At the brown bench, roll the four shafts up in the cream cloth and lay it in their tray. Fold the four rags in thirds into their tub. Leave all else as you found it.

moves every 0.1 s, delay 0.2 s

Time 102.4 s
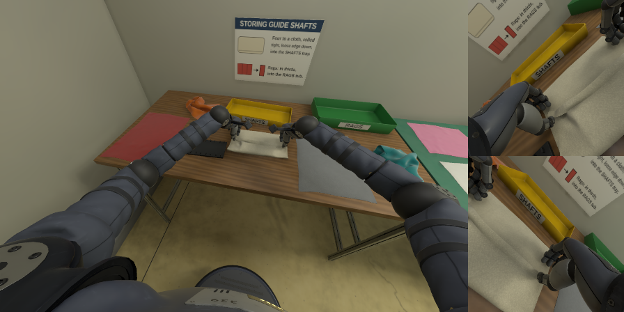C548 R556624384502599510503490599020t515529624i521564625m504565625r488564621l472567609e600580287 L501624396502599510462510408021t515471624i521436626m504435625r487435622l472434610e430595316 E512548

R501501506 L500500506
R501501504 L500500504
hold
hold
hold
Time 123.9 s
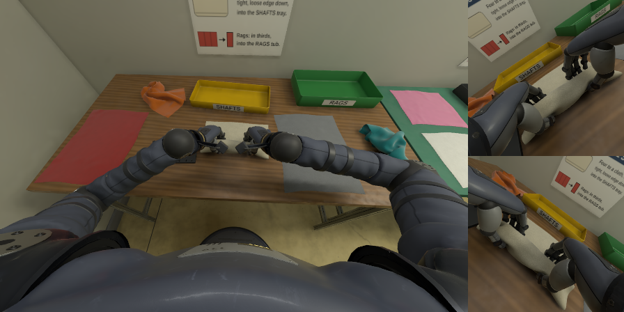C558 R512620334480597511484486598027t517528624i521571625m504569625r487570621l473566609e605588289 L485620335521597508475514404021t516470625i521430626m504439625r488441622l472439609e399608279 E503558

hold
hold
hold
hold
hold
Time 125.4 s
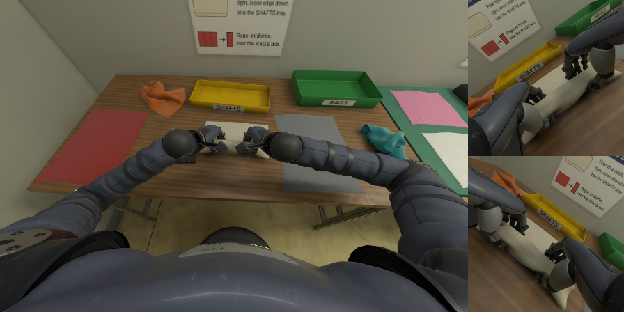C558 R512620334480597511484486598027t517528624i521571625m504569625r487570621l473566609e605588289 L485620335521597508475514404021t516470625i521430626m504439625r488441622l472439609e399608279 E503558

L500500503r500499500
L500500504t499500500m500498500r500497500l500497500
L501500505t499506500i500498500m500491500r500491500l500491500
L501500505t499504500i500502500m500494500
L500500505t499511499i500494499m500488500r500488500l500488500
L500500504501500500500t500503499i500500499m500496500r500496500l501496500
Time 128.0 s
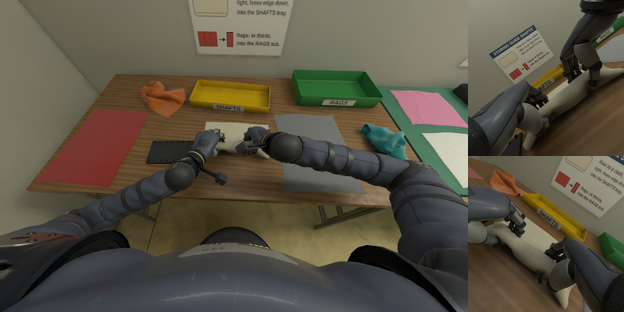C558 R512620334480597511484486598026t517529623i521570625m504569625r487569621l473566609e605588289 L485618336523584549476553419018t516466622i521434625m504434624r488435622l472433610e395612264 E503558

Lt499501501
Lt499502501m500501501r500502500l500502500
Lt499504501i500499500m500500501r500502500
Ll500502500
Li500500501
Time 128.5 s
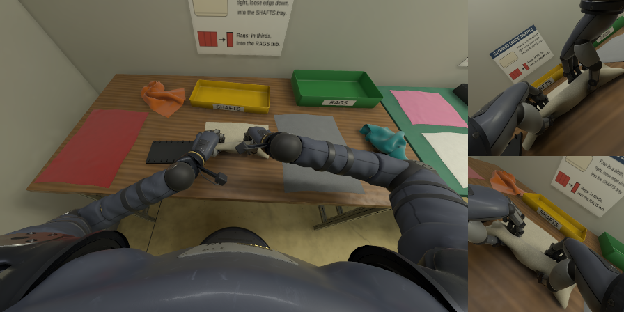C558 R512620334480597510484486598025t516530623i521570625m504568625r487569621l473566609e605588289 L485619335523584549476553419019t516469624i521435625m504435625r488438622l472437610e395612264 E503558

Lt500504500i500498500m500497500r500493500l501493500
Li500498500l501493500
Lt500503500r500493500l500493500
Lt500502500
Lt500501500
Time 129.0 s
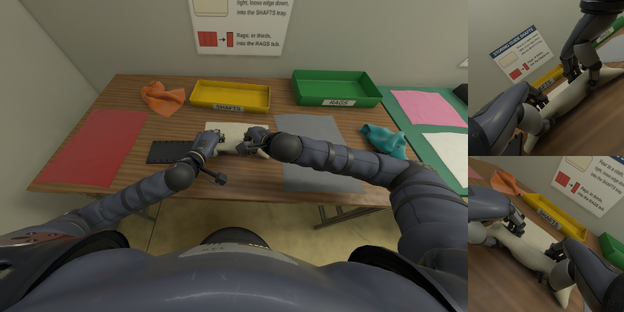C558 R512620334480597511484486598025t517529623i521570625m504569625r487569621l473566609e605588289 L485618335523584549476553419028t515475624i521432625m504432625r488433622l473432610e395612264 E503558

hold
hold
hold
Lt500499500
hold
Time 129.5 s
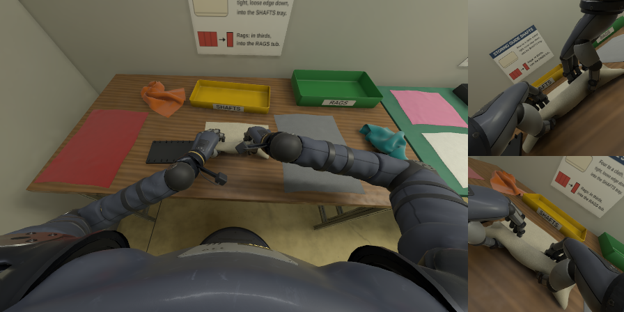C558 R512620334480597511484486598026t516529624i522570625m504569625r487569621l473566609e605588289 L485618335523584549476553419029t515476624i521432625m504432625r487431622l472430610e395612264 E503558

hold
hold
hold
Lt499498500
hold
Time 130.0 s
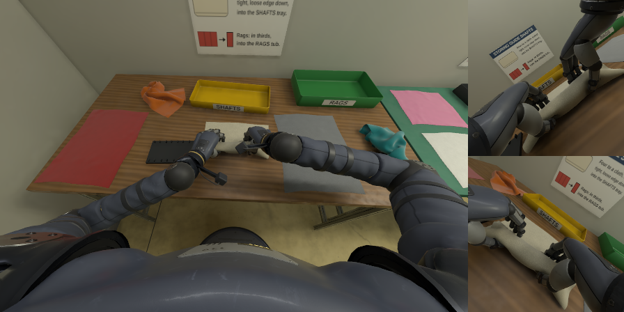C558 R512620334480597511484486598026t516529624i522570625m504569625r487569621l473566609e605588289 L485618335523584549476553419029t515476624i521431625m504432625r487431622l472430610e395612264 E503558

hold
hold
hold
hold
hold
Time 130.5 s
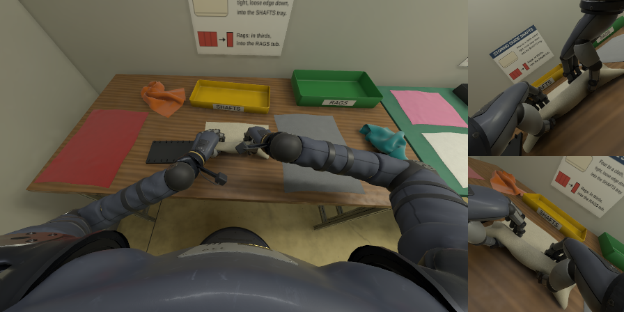C558 R512620334480597511484486598025t516529624i522570625m504569625r487569621l473566609e605588289 L485618335523584549476553419029t515475625i521431625m504432625r487431622l472430610e395612264 E503558

Lt500498500i500501500
hold
Li500502500
Li500501500
Lt500499499
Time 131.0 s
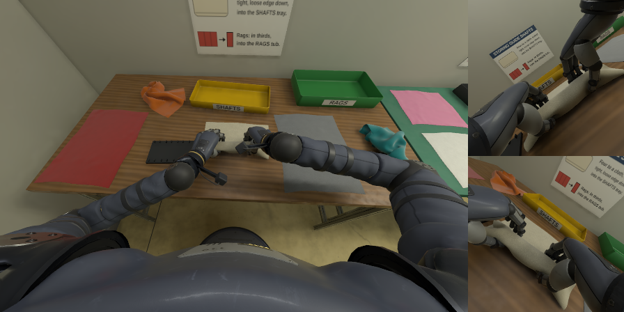C558 R512620334480597511484486598025t517529623i521570625m504569625r487569621l473566609e605588289 L485618335523584549476553419028t515474625i521431625m504432625r487431622l472430610e395612264 E503558

hold
hold
hold
hold
hold
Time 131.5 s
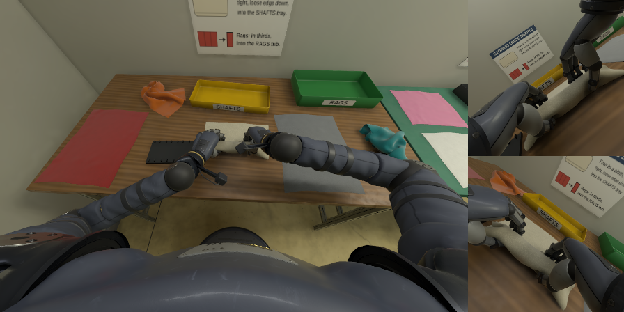C558 R512620334480597511484486598026t517529624i521570625m504569625r487569621l473566609e605588289 L485619335523584549476553419028t515475624i521432626m504432625r487431622l472430610e395612264 E503558

Lt501499500
hold
hold
Lt500499500
hold
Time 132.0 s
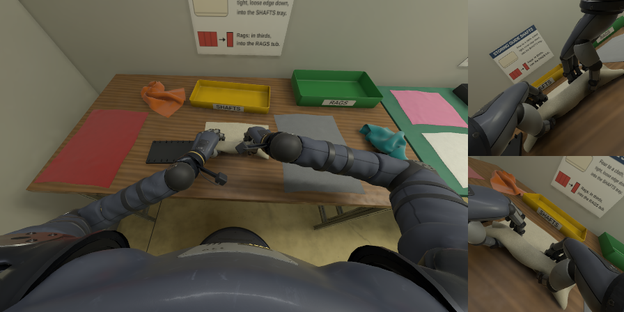C558 R512620334480597511484486598025t516529623i521570625m504569625r487569621l473566609e605588289 L485619335523584549476553419028t515475624i521432626m504432625r487431622l472430610e395612264 E503558

hold
hold
hold
hold
R500501501 Lt499498500
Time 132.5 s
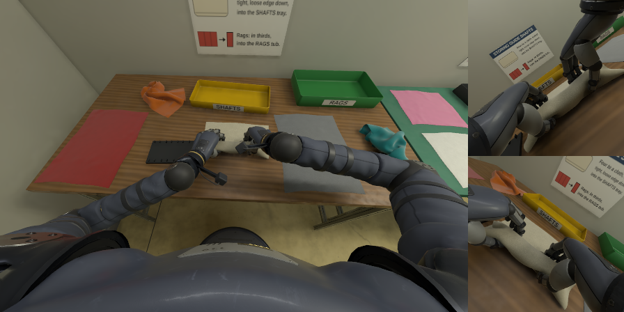C558 R512620334480597511484486598026t516529624i521570625m504569625r487569621l473566609e605588289 L485618335523584549476553419028t515475624i521432626m504432625r487431622l472430610e395612264 E503558

R500501502
R500501503t499501500i499497500m500501500r500501500l500502500
R500501504t499496500i499501500m500503500r500503500l500507500 Li500500499
R500501504t499488500i500507500m500508500r500508500l500512500
R500500503501499500500t499492500i500503500m500503500r500503500l500508500
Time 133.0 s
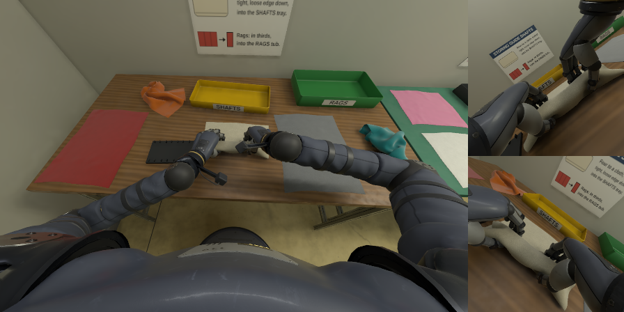C558 R512620335480597510484486598027t516528624i521570625m504570625r487570621l473567609e605588289 L485618335523584549476553419028t515475624i521431626m504432625r487431622l472430610e395612264 E503558

R500499501506500500500t499491500i500506500m500505500r500505500l500508500
R500498499511500499500m500503500r500503500 Lt500499500
R500498497514500499500m500504500r500504500 Li500501501
R500497497515500500500
R500498497515500500500
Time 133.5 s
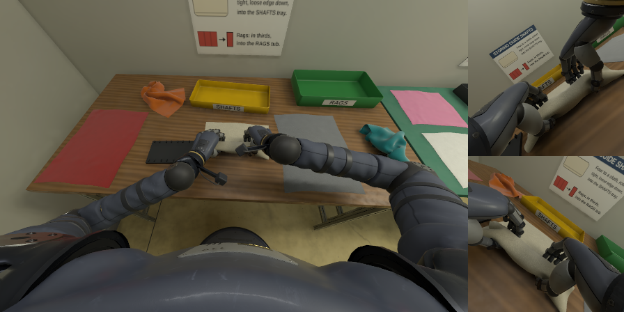C558 R512619336481596521483476596046t515516624i521578625m504577625r487578621l472580610e606590287 L485618335523584549476553419028t515474624i521431625m504432625r487431622l472430610e395612264 E503558

R500498496515500499500t500500501e502508491
R500498496515500499500e501508491
R500499496514500499500t500503500i500497500m500496500r500496500l500497500e501509490 Lt501500500
R500500497509500500500t500504500i500498500m500499500r500494500l500494500
R500501499t500509499i500496500m500498500r500494500 Li500501499
